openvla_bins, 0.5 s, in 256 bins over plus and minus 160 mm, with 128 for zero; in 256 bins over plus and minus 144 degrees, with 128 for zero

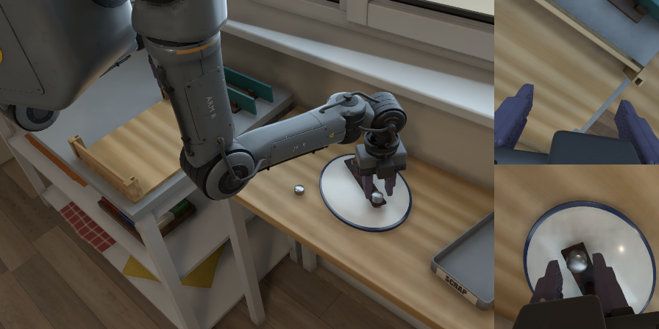R 289 55 1052, 14 72 68, -99 14 5, 36. L -177 -213 1238, 14 72 68, 92 16 -36, 94. Base. Camera 1643, -14 -72 -68

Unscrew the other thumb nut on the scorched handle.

130 137 137 128 128 128 99 128 128 128 128 128 128 255 128 128 128
